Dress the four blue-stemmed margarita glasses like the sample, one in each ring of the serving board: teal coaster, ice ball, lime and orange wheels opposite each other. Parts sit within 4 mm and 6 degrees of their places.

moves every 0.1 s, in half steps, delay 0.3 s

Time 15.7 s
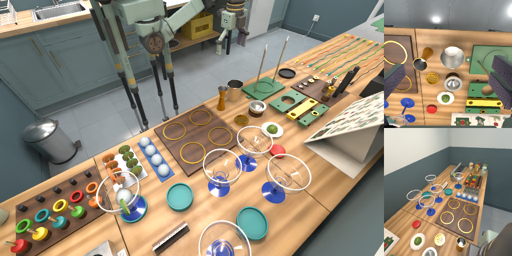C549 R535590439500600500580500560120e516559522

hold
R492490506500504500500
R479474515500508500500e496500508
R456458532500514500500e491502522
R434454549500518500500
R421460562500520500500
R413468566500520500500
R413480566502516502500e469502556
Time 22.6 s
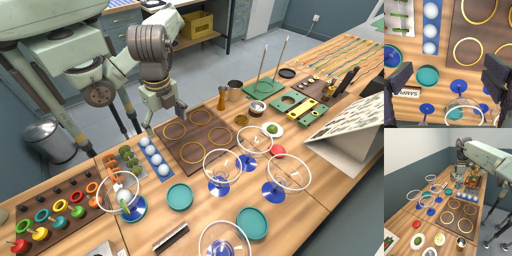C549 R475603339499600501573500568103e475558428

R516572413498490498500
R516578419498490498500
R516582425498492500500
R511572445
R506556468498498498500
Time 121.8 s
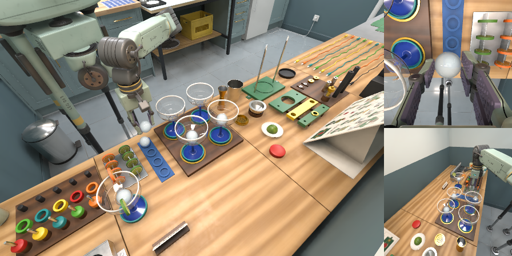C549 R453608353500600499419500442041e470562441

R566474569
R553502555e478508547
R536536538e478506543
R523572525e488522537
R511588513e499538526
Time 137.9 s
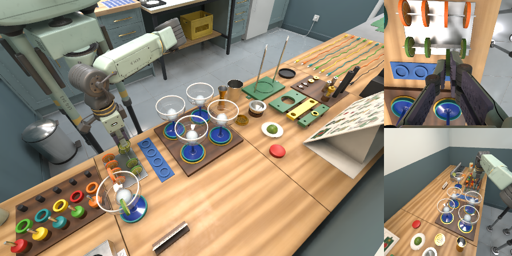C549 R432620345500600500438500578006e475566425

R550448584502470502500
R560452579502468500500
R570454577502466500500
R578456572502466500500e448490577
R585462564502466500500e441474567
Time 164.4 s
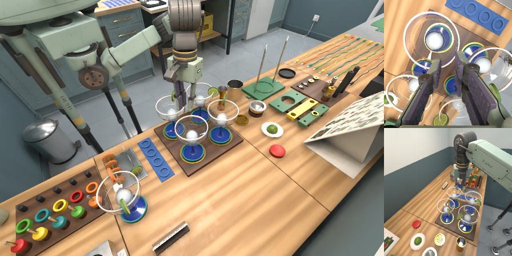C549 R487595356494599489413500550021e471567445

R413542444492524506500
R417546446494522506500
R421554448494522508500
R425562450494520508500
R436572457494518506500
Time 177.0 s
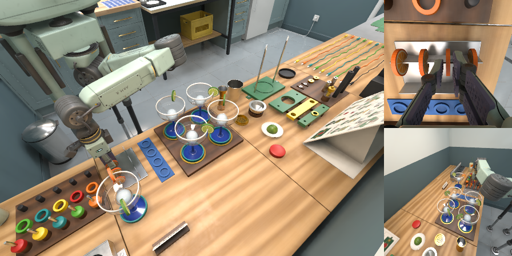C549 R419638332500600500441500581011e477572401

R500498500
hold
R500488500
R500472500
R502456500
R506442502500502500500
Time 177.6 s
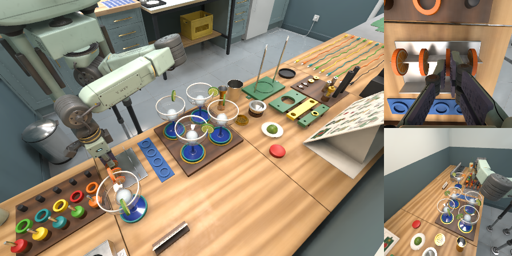C549 R419637332500600500441500581006e477572401

R522432505500508500500
R549428514500518500500
R573430520502528500500
R587436524502532500500
R593440523500536500500
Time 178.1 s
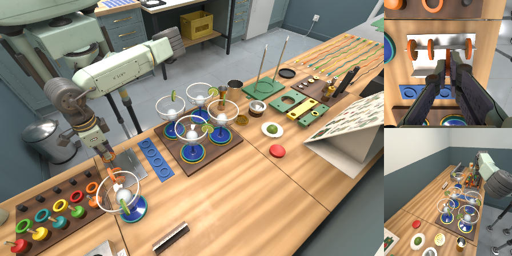C549 R422623333500600500445500583006e476567404

R595444525500536500500e499500556
R597446525502536498500e493484556
R599446527502538498500e487472555
R601450527500538498500e486478549
R603454527500538498500e490486539
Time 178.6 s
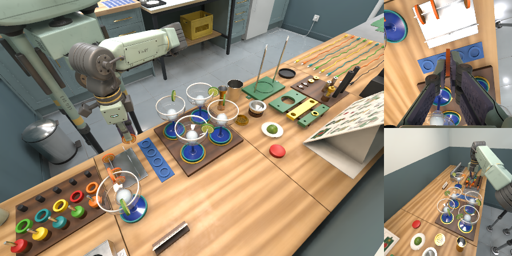C549 R445607339499600500472500596006e477569420

R599462525500538498500e488482531
R595474523500536498500e491488524
R577494520500528498500e499506516
R551518513502520498500e501510514
R526526507502510498500e498502508
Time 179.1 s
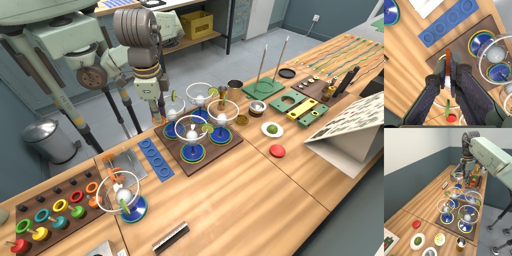C549 R471595346499600500506500600006e474564431

Re496494506
hold
hold
hold
R500502500
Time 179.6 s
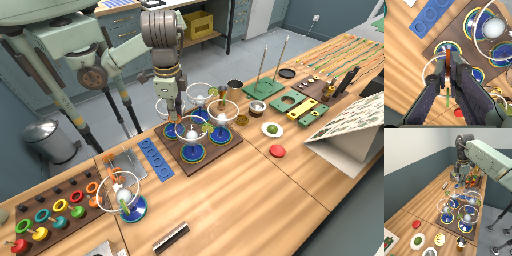C549 R480597349500600500518500598006e473564435

R498506500
R498510500
R500512500
R500512502
R500512502
R500510500
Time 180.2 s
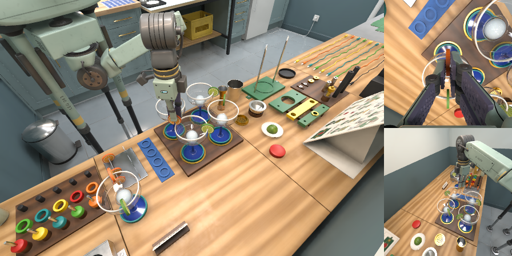C549 R480599349500600500518500598006e473565435

R500510498
R500510498
R500512500
R500512500
R500510500
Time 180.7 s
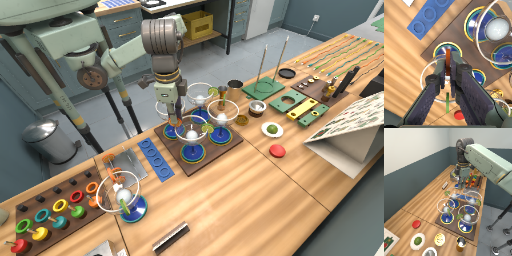C549 R480601349500600500518500598006e473566435

R500510500
R500510500
R500508500
hold
hold
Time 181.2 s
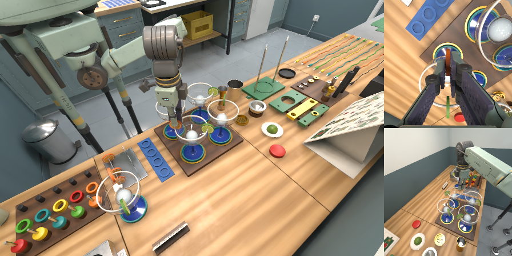C549 R480604349500600500518500598006e474568436

hold
R500500500500500500515
hold
hold
hold
hold
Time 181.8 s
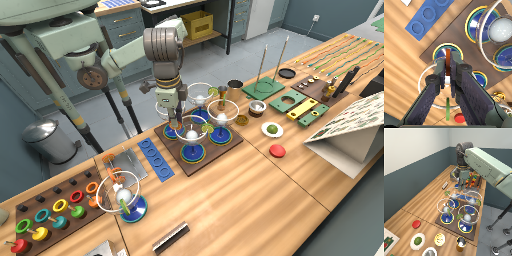C549 R480605349500600500518500598006e474568436

hold
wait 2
R500476500
R496452498
R486432495500494500500
R473432489500488500500
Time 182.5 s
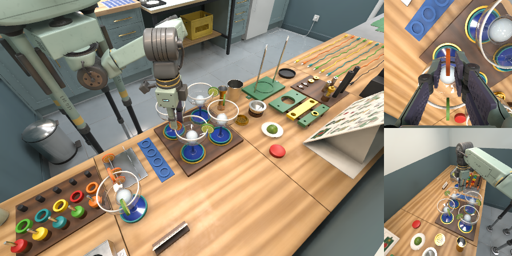C549 R480605349500600500518500598021e474568436

R457450482500482500500
R445482475500478500500
R430520469500472500500
R420546466500466502500
R414558462498464502500
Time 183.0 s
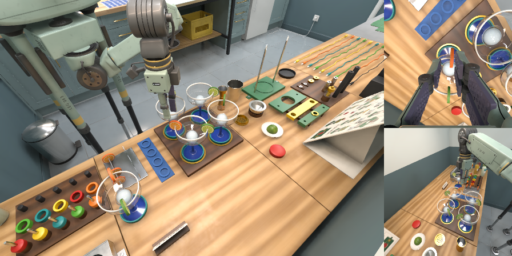C549 R476591348500600500512500599021e471560432

R414560462500464500500e510510459
R414562462500464500500e513518449
R414564462500464502500e519534441
R418564464498466502500e513526441
R418568464498466500500e513530433
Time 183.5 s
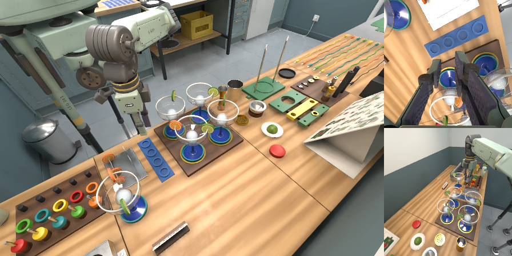C549 R457599339500600500484500599021e471557425

R422568466498466500500e508534429
R426572468500468502500e503526432
R447564479500478502500e500516452
R467550488498486500500
R486528495
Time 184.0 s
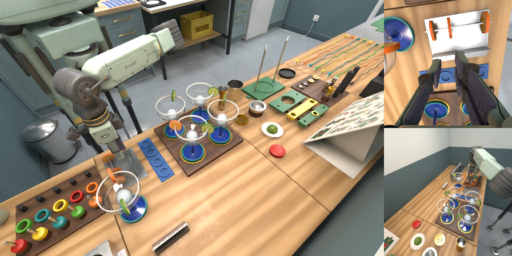C549 R433619328501600500451500587021e475564407

hold
hold
hold
hold
R500510498
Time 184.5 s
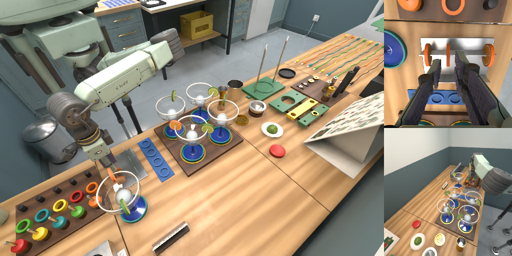C549 R424630324500600500441500581021e475567399

R498520498
R498530500
R498532500
R500528500
R500520500
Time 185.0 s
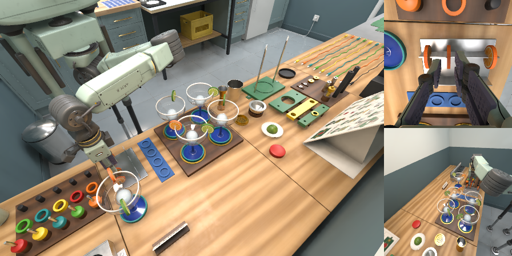C549 R424631324500600500441500581021e475568399

R500510500
R500504500
hold
hold
R500500500500500500486
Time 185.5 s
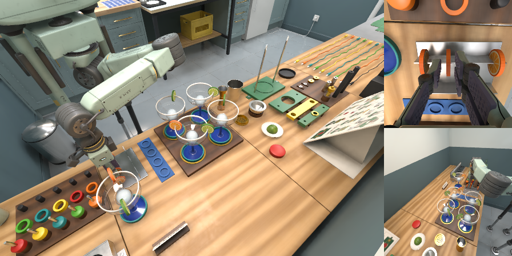C549 R424638324500600500441500581021e476570398

hold
hold
hold
hold
hold
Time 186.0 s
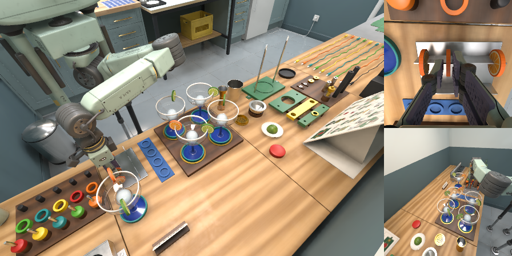C549 R424638324500600500441500581010e476571398

hold
R500498500
R500494500
R500480500
R500466500
R500446500
R504430502502498500500
R512414503502496500500
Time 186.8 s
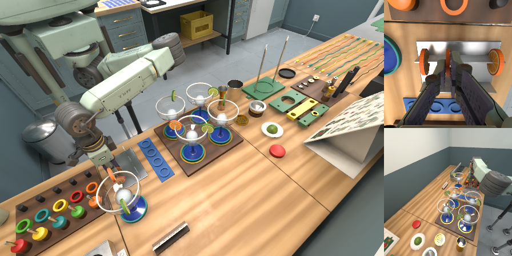C549 R424636324500600500441500581006e476570399

R526402507500494500500
R545404514500490500500
R561414519500486500500
R575430522500484500500
R585440526502480500500
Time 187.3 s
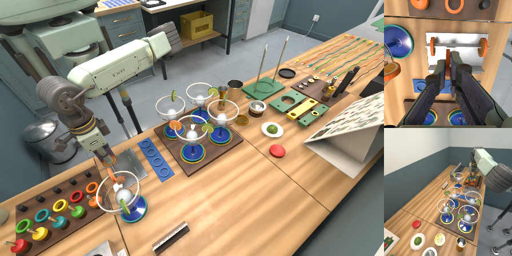C549 R427616325500600500439500579006e473562402

R594452527502478500500
R598462529500478500500
R602470529500478500500
R604474531500476500500
R604480531502476498500
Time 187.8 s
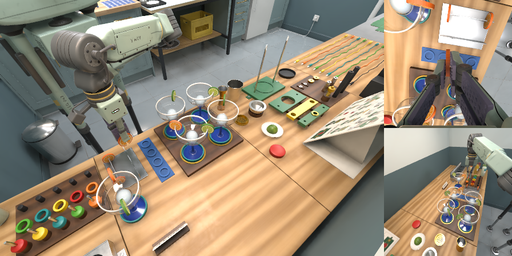C549 R447598331500600500427500569006e472557416

R604484531502476498500
R606484531500476498500
R604486531500476498500
R604490531500476498500
R606492531500476498500
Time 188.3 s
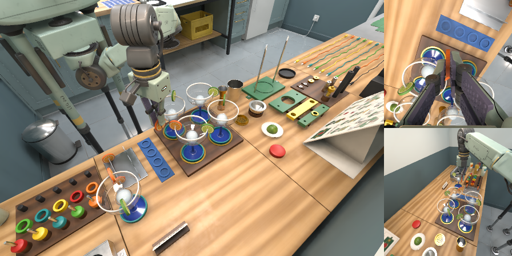C549 R473591340499600500415499552006e472558426

R606498531500476498500
R602504529502476498500
R596518527502478498500
R585530524500482498500
R559540515500488498500
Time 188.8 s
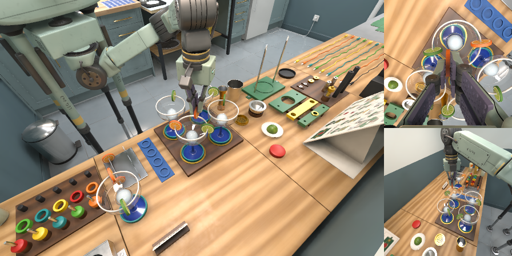C549 R498589347499600499406500534006e472559428

R530540506500494498500
R512526501
R502510500
hold
hold
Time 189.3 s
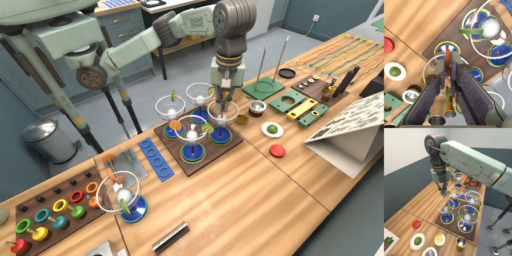C549 R519596354499600500402499518006e474563427

R500500498500498500500
R498504498
R498508498
R498512500
R500512500
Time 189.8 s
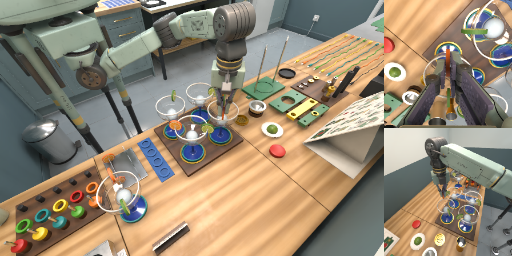C549 R519597354500600500402500518006e474564427

R500510500
R500510500
R500512500
R500512500
R500510500
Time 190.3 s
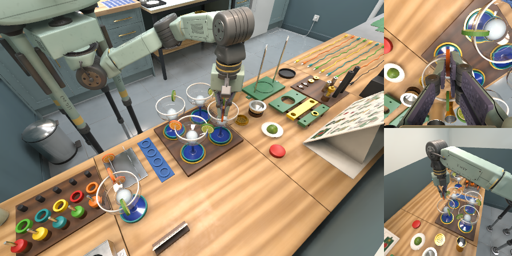C549 R519600354500600500402500517006e474565428

R500508500
R500510500
R500510500
R500512500
R500510500
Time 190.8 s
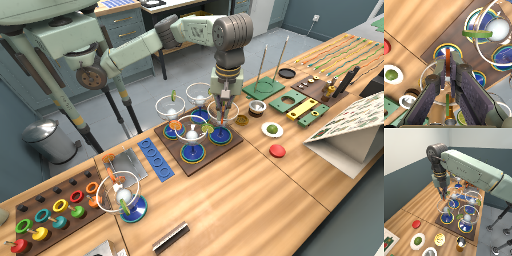C549 R519603354500600500402500518006e475566429

hold
R500502500
hold
hold
R500500500500500500515
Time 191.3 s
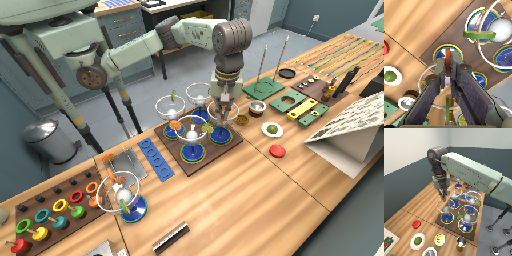C549 R519605354500600500402500518006e475567429

hold
hold
hold
hold
hold
hold
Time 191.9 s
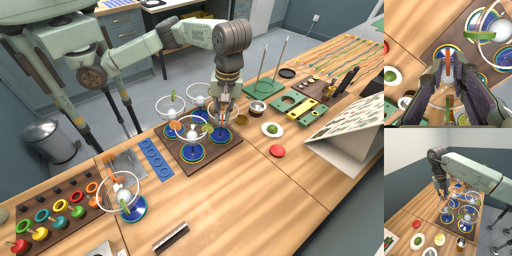C549 R519605354500600500402500518021e475567429

hold
R498476500
R494452500500502500500
R478428499500504498500
R462422500500508496500
R438436501500514494500
R420460500498518492500
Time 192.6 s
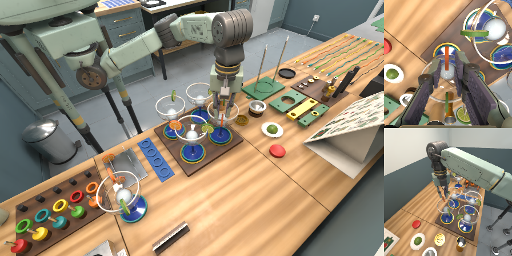C549 R518600354500600500402500518021e474565429

R404488495498522492500
R393510489495524490500
R391522486495524490500
R391526482496524492500
R393526475496524492500
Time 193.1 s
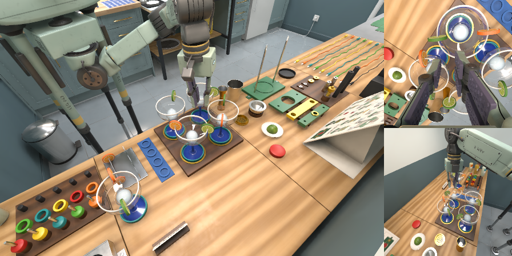C549 R498587353507600498406508533021e470557435

R392528469496524492500
R396526463494524494500
R398526459494524494500
R399530453494524494500
R401532449492524492500e523524437
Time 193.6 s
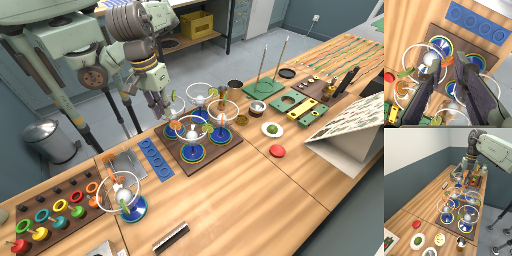C549 R470594346516598491416518552021e469557439

R405538445492524494500e526532427
R411546444492524494500e516518425
R419554446494522494500e516524419
R423564446492522494500e518542411
R437578449494518496500e514542423
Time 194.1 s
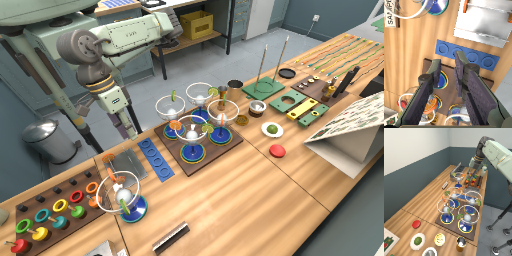C549 R445603333520596482431527567021e473560426

R452586460494514498500
R471578475496508498500
R485562489498504500500
R496536496
hold
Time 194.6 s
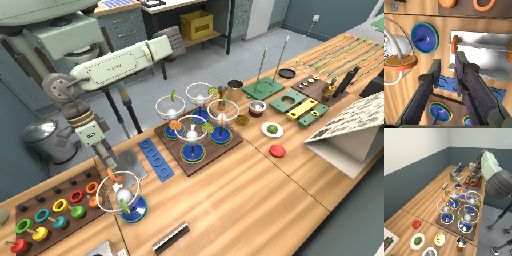C549 R428622321520594473443533575021e476567406

hold
hold
R504508498
R504518494
R506526492
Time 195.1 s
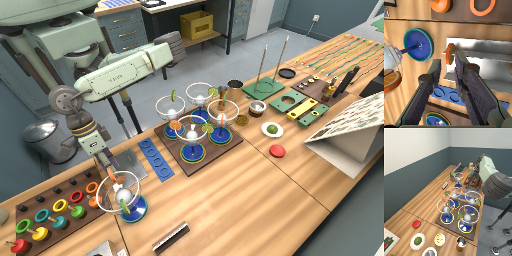C549 R427628320520594473444534576021e476570403

R505530490
R506526492
R504520494
R502510498
hold
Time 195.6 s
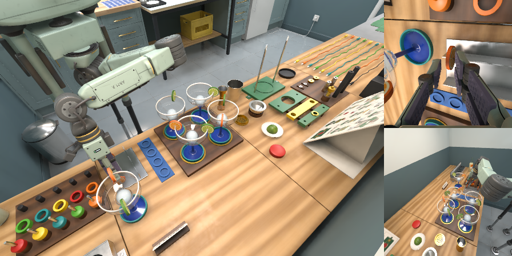C549 R429633318520594473444534576021e477572402

hold
R500500500498500500486
hold
hold
hold
hold
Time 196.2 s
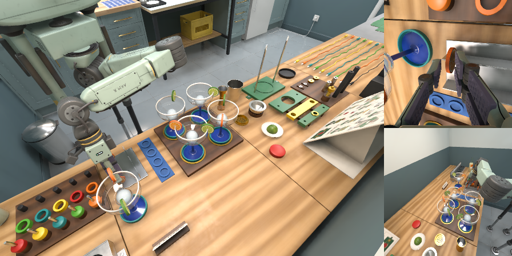C549 R429635318520594472444534576020e477574402

R500500500500500500497
hold
hold
hold
hold
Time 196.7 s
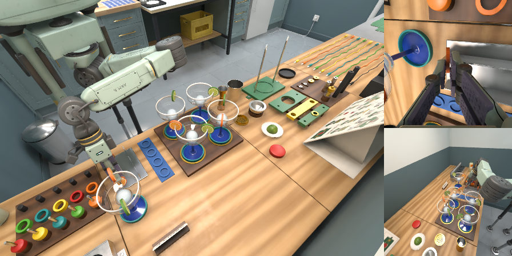C549 R429635318520594472444534575005e477574402

R500496502
R498482504
R494470508
R491460512
R489456517
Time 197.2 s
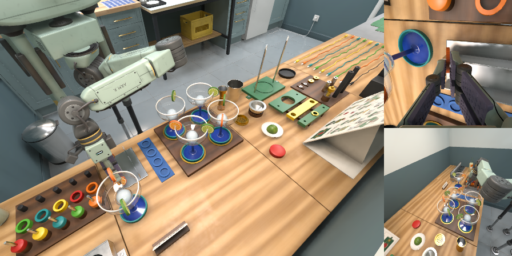C549 R429635318520594472444534575005e477574402

R491448512
R494446508
R500438504502500500500
R506426506502498500500
R523430521504490504500e495482522
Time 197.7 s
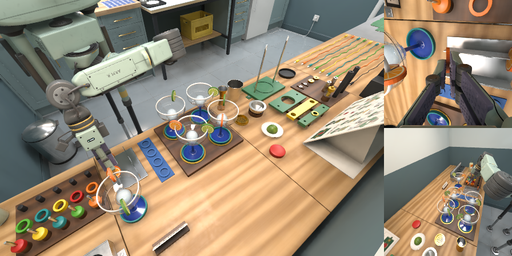C549 R427624321520594472444535575005e476569405

R542440538508480506500
R555450549510474507500
R561456553510470507500
R561462555510470509500
R563466557511470511500
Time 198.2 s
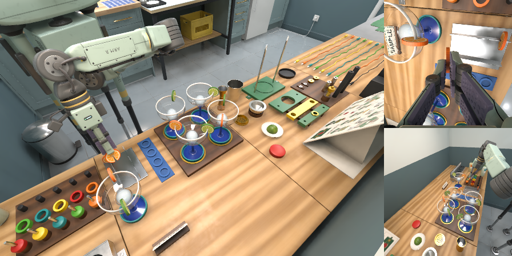C549 R433606327520595478436530571005e475563410

R563468557509470512500
R561470557508470510500
R559472555508470510500
R561474555507470512500
R563478555507470512500
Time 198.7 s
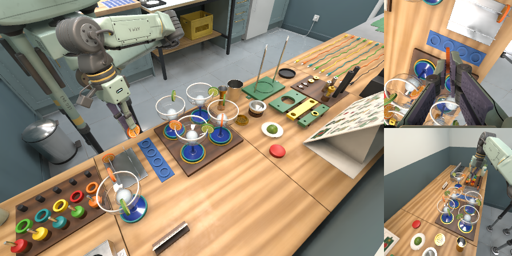C549 R449596342514598490417518553005e474562426

R561482555507470512500e475480557
R557492551507472512500e473480555
R552504547505474510500e482496545
R538520534502482508500
R521528519502490504500
